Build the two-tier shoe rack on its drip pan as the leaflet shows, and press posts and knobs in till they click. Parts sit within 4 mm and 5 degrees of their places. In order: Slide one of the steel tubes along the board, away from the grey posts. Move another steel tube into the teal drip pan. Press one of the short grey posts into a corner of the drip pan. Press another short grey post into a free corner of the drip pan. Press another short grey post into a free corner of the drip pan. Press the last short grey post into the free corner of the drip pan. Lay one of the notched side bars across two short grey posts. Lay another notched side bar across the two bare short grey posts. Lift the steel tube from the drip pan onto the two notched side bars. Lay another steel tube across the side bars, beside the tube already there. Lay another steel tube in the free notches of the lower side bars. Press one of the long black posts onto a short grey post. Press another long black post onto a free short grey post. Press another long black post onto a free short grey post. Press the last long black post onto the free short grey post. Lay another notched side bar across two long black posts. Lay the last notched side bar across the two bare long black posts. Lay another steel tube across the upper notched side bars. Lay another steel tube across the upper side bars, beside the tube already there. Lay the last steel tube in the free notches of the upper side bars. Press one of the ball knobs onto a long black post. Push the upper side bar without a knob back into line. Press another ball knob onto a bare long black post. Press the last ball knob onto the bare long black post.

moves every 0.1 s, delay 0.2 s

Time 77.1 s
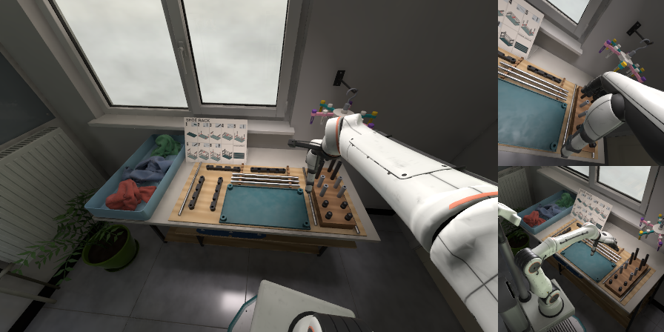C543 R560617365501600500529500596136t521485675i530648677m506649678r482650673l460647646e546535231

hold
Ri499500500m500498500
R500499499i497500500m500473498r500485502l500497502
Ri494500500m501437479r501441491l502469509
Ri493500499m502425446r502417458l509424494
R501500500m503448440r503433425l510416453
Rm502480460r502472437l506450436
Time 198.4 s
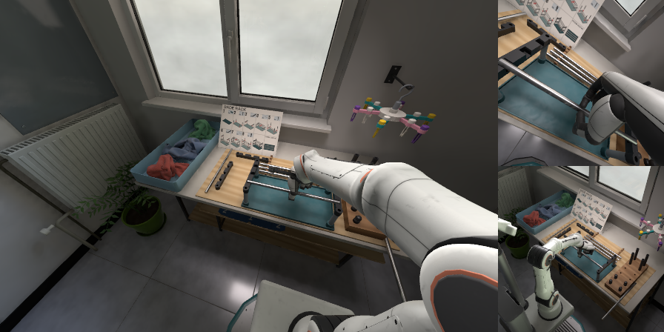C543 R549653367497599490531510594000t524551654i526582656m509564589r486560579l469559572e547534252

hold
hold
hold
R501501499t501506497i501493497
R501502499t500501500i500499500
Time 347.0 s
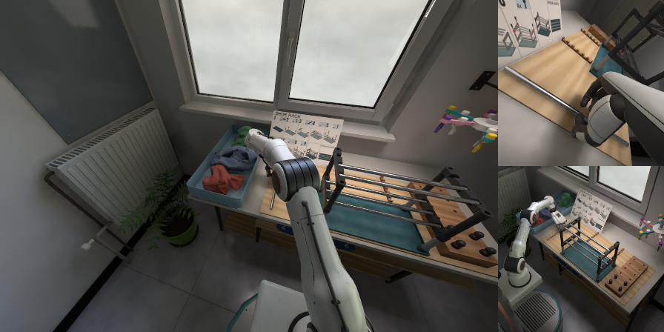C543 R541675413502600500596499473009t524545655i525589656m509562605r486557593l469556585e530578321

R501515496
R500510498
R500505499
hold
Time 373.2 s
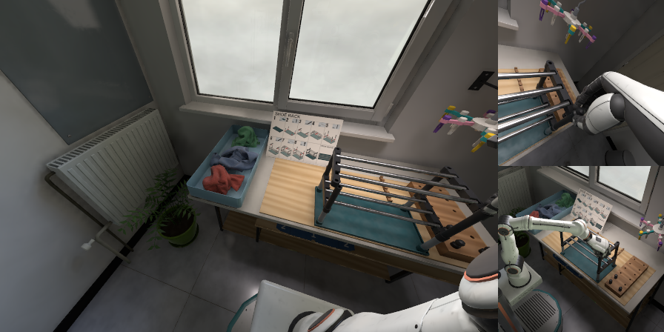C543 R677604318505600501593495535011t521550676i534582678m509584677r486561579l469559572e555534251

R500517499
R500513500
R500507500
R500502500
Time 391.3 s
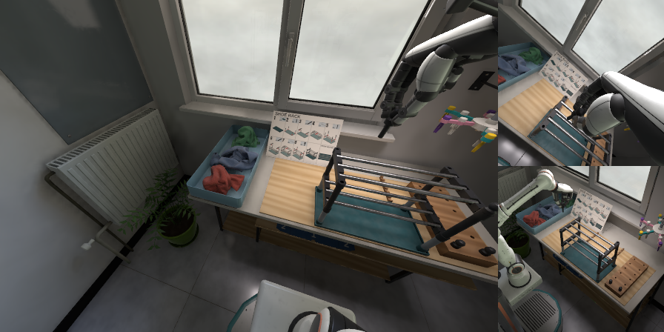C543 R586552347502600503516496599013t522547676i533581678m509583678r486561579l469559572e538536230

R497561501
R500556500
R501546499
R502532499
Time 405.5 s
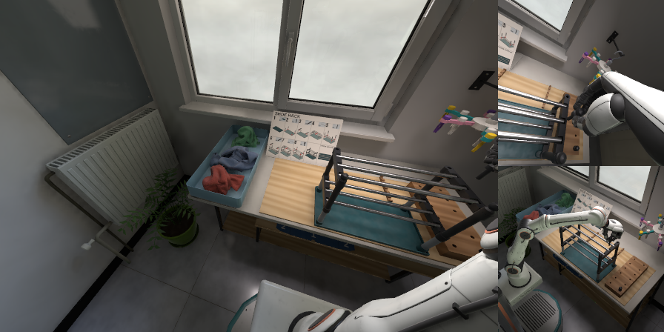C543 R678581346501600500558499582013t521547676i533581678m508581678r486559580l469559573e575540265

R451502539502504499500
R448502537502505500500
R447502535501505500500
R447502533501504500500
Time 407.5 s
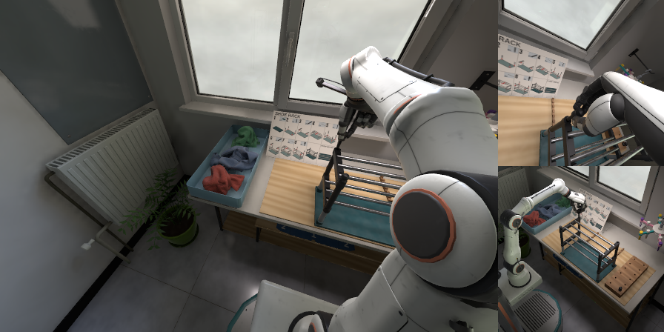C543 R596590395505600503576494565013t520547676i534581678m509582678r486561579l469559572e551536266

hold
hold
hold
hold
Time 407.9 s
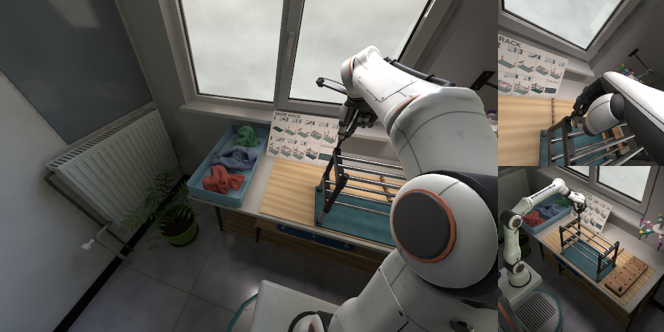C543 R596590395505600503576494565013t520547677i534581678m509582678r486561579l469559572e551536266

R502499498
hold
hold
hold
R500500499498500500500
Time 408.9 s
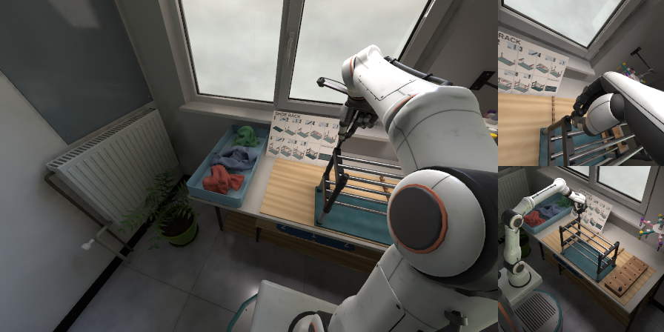C543 R597592395503600500576498565013t520547677i534581678m509582678r486561579l469559572e552537269

hold
R500500498t501511497
hold
hold
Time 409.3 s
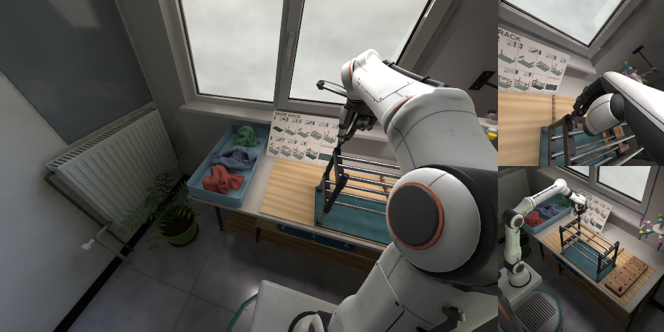C543 R597593395503600499576498565013t520547676i534581678m509582678r486561579l469559572e552537269

hold
R500503499
R500507499
R500509499
R501508499
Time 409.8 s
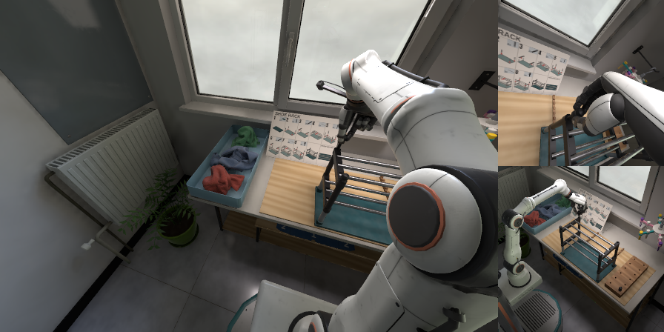C543 R597595395503600499576498565013t520547676i534581678m509582678r486561579l469559572e552537269

R500508499
R500507499
R500504499
hold
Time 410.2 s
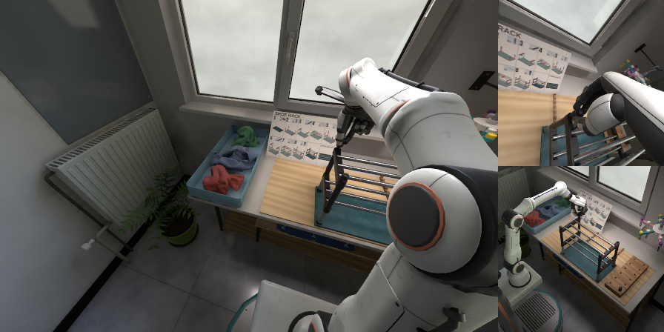C543 R597599395503600499576498565013t520547676i534581678m509582678r486561579l469559572e552537269

hold
hold
hold
R500504498t502517495i499493498m500491496r499500501
R500509498t503519494i499491497m499490495r499500500
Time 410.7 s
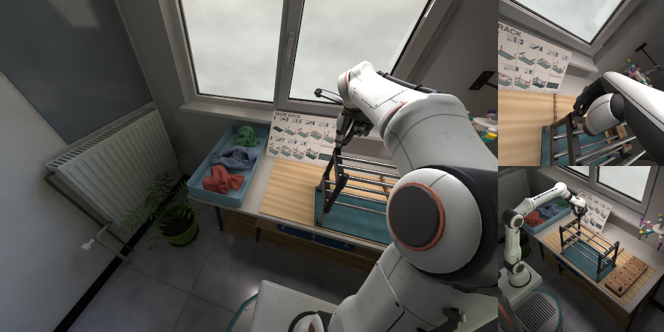C543 R597600395503600499576498565013t520547676i534581678m509582678r486561579l469559572e552537269

R501512499t503520494i498490497m499489495
R501512499
R500512498t503521494m500490496
R500517499t503524492i497489496m500489495
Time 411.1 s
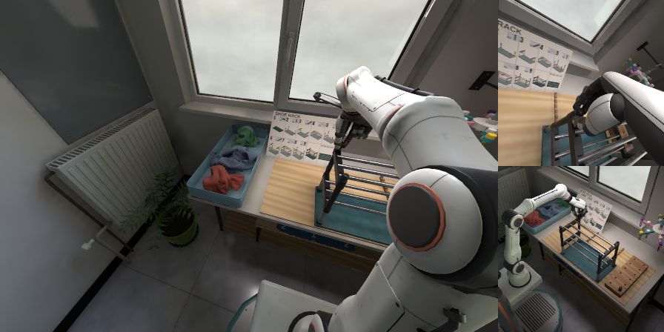C543 R597603395504600500576498565011t521548676i534580678m508580677r485561579l469559572e552536269

Rt503527490i497487495m500488494
Rt504529490m500487494
R500511500
R500505500i497487495
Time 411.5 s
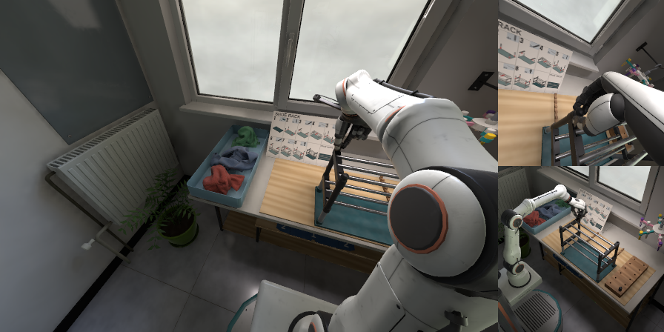C543 R597604396504600501576496565010t521548676i534580678m508580677r485561579l469559572e552536269

R500500500
R500496499
R500496499
hold
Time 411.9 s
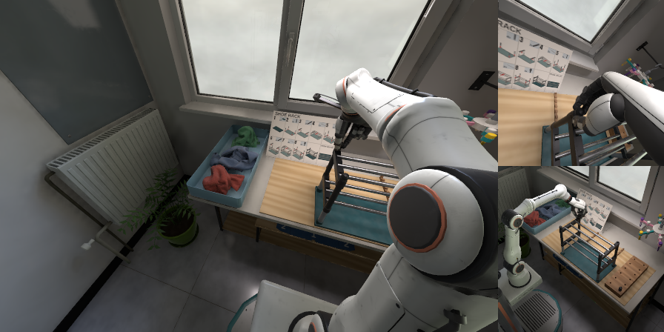C543 R597603395504600499576498565010t521548676i534580678m508580677r485561579l469559572e552536269

hold
R500497500t501514496i498493498m500493497
R500499500t500500499i500499500m500499500l500500501
Rt500499500i500501500m500501500l500500501
Rt500499500i500502500m500502500l501500500
Rt500499500i500503500m500503500l501500500
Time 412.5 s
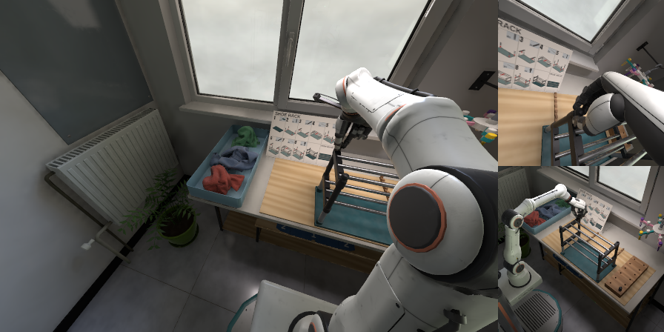C543 R597603395504600500576497565013t521546676i535581678m508580678r485561579l468559573e552537269

Rt501499500i500503500m500504500
Rt501493500i500510500m500511500r500497504l501498503
Rt501491500i499511500m500511500r501496505l500499505
R500498498t500495500m501508500r500498509l501498504
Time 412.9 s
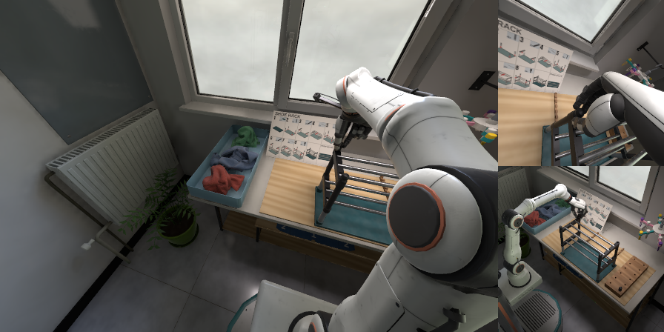C543 R597603395503600499576498565019t521544677i535584678m508585678r485561580l469559573e552537269

R500494497r500499507l502496505
R500483498t500501500r500499505l501497505
R500472498r500500503l501499504
R504467496r500500503
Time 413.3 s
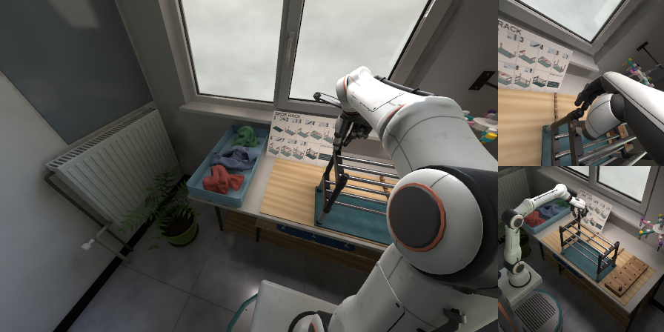C543 R597601395503600499576498565036t521537677i534594678m509595678r486557589l470555580e552536268

R509470493500499501500r500500503l501500502
R520480486l500500502
R530492479500498500500l500501502
R542499472500497500500
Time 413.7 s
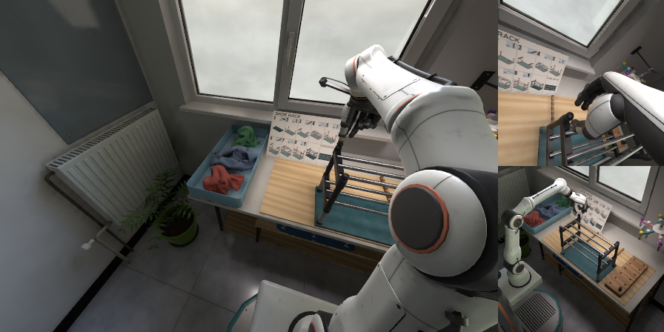C543 R599588393503600500575498566035t521538677i534595678m509595678r486557593l470555583e552536267

R550501467501496500500
R552503464501496500500
R552503464500496500500
R553503464500496500500
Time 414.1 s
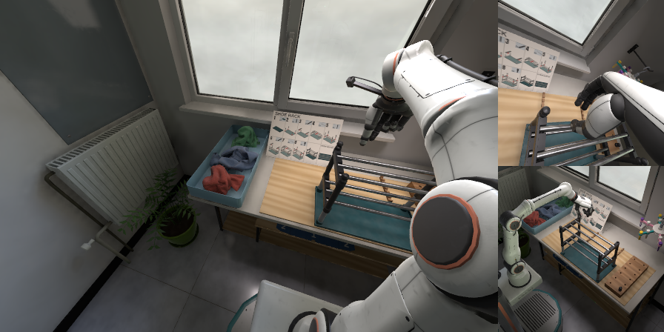C543 R618589381502600500572499570035t521538677i534595678m509595678r486557594l470555585e554535260

R553504464500497500500
R552504464500497499500
R552503464500496499500
R552503464500496499500
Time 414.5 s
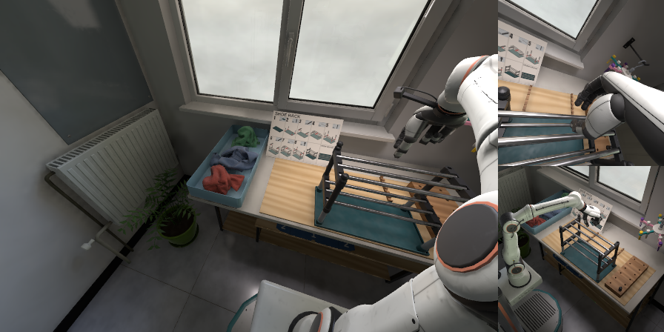C543 R641591366501600500567500574035t521538677i534595678m509595678r486557594l470556585e557535258

R552504465499497499500
R552504465499497500500
R552504464500496500500
R552504464500496499500
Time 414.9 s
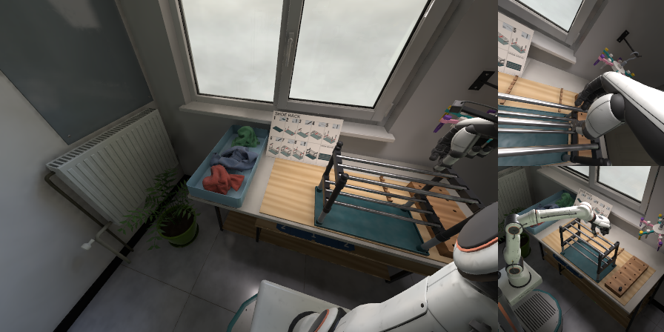C543 R664593350501600499563500578035t521538677i534595678m509595678r486557594l470556585e566537260

R552504464500496499500
R551506465500497500500
R551509464499497500500
R549514466499496499500
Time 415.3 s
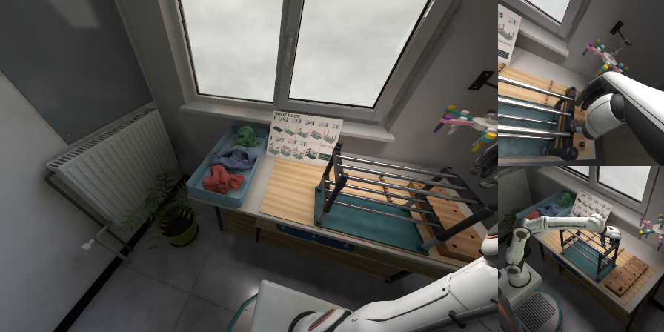C543 R687595335500600499557501582035t521538677i534595678m509595678r486557594l470556585e582542262

R547521468500496499500
R543531470500497500500
R539539473500498500500
R531546479500498499500
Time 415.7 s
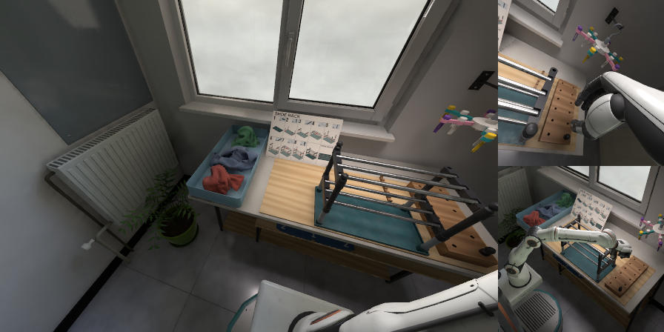C543 R709602321499600499552501585035t521538677i534595678m509595678r486557594l470556585e600553261

R523553483500498499500
R515558489
R509560493
R503562497
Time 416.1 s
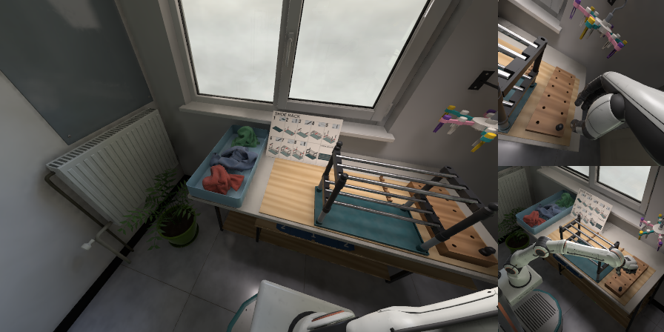C543 R722624312499600499549502587035t521538677i534595678m509595678r486557594l470556585e610562260

R499560499500500499500
R498553501
R498543501
R498531500
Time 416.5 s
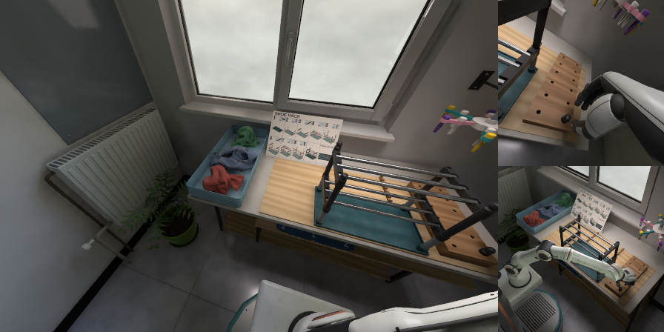C543 R724651311498600499549502587035t521538677i534595678m509595678r486557594l470556585e614567260

R498520500
R498509500500500499500
hold
hold
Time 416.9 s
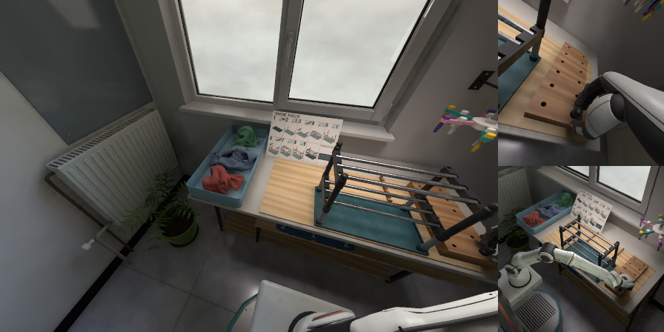C543 R723664311499600499549501587035t521538677i534595678m509595678r486557594l470556585e616569260

hold
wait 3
R498499500
R498499501
hold
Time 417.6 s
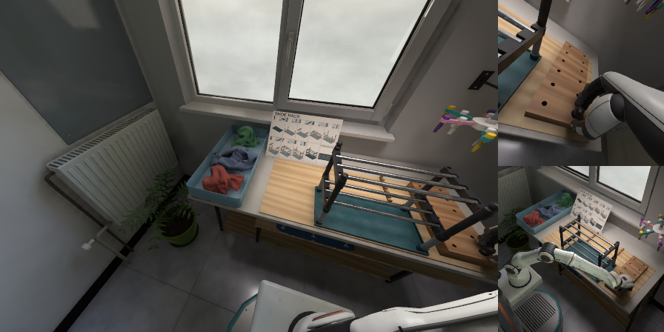C543 R723664311499600499548501587035t521538677i534595678m509595678r486557594l470556585e615568260

hold
hold
R499498500t500505500i500496500m500496500
R499497501
Rt500505500i500495500m500496500
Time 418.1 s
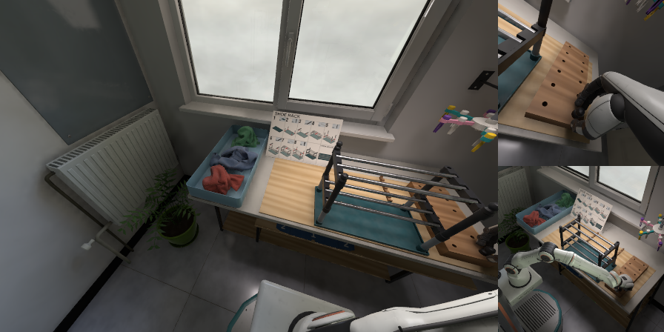C543 R723664311499600499548501587033t521539677i534594678m509594678r486557594l470556585e615568261

R499498501t500504500i500495500m500495500
Rt500504500i500495500
Rt500504500i500495500m500495500
Rt500504500i500495500m500495500
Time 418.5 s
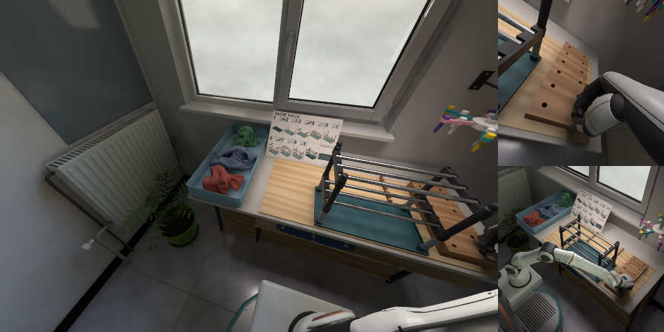C543 R723663312499600499548501587020t522545677i534587678m509588678r486557594l470556585e615568261

Rt500501500i500495500m500495500
Rt500499500i500497500m500501500
R499497499t500508498i499498499m500498499r500500499l500500499
R499484499t501516496i499496498m499495498r500500496l501500496
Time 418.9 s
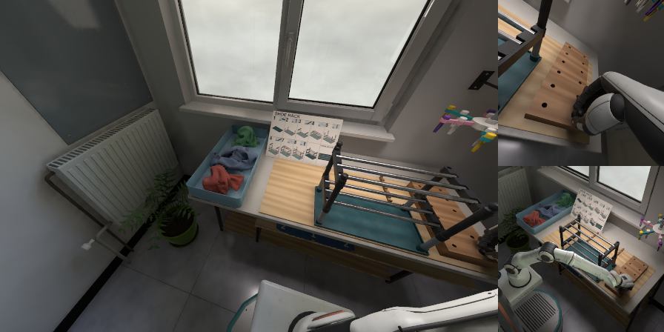C543 R723663312499600499548501587017t521545677i534582678m509584678r486557594l470556585e615568261

R499468500m499494498
R498451501i499494498m500494497r500500496l501501496
R496441504500501500500t501511497m500494497r500500496l501501496
R492437511500504500500t501512496i499493498m500493497r500500496
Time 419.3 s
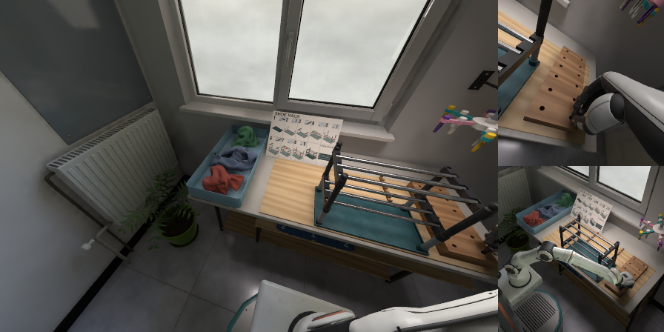C543 R723651312500600499549501587013t522549677i534583678m509584678r486557589l470556580e613565260

R487439520500506500500t501514496m499492497r500501496l500501497
R481444529500507500500t501516495i498492497r500501496l500501497
R478450535500509499500r500501496l500501497
R476455539501511499500t501516495i498491497m500491496r500501497l500501497
